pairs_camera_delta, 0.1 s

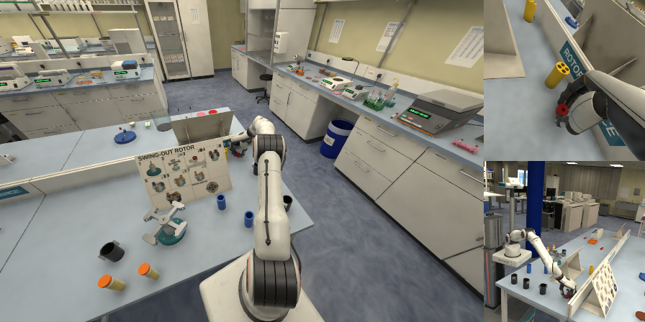R -24 -48 1125, -1 73 68, -89 -31 33, 25, tips 21 43 176, 34 88 178, 9 90 177, -14 57 90, -30 56 81. Base. Camera 759, 0 -73 -68

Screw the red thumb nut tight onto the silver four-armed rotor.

position x=+0 y=-4 z=-4 grip=-15 thumb thumb_x=+2 thumb_y=+13 thumb_z=-3 index index_x=-1 index_y=-8 index_z=-2 middle middle_x=-1 middle_y=-8 middle_z=-2 ring ring_x=+0 ring_y=+0 ring_z=-4 little little_x=+1 little_y=+1 little_z=-4 | base forward=+0 left=+0 turn_left=+0.0
